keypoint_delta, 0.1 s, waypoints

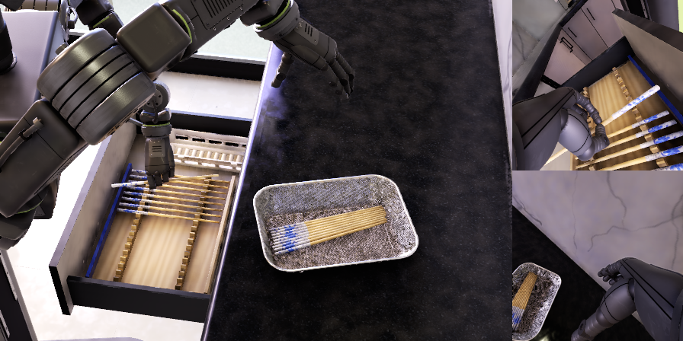R 88 703 865, -1 100 0, 99 1 -12, 81, tips 13 -10 103, 18 89 104, 3 90 105, -11 90 102, -24 88 86. L -211 1249 1182, 0 100 5, -10 -5 99, 0, tips 16 -31 90, 17 -45 92, 6 -38 53, -9 -35 48, -18 -35 43. Base. Camera 1362, 1 71 70, 100 -1 0

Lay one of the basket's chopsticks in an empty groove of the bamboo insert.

R500500500500500499500500501 L497543485507499500499500500t501495497i500505497m500500500r500500500l500501501 B500500500
